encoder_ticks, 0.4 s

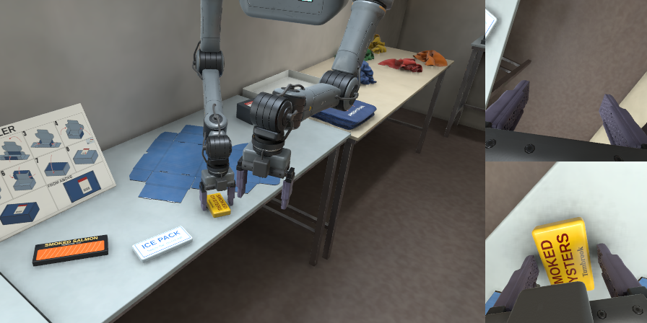R joints -8 5 -29 79 -3 -70 -10, 307 -100 19, 0 0 -100, 67 -74 0, 81. L joints 26 -5 -14 78 4 -104 10, 561 121 278, 0 0 -100, 0 100 0, 94. Torso joints 698. Base. Camera 1305 325 818, -81 -28 -51, -36 93 5
1961,2110,1718,2949,2012,1250,1938,81,2341,1986,1894,2930,2097,867,2166,94,698,0,0,2048

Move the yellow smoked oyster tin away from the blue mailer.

1962,2110,1718,2949,2012,1250,1938,77,2341,1985,1894,2930,2097,867,2166,94,698,0,0,2048
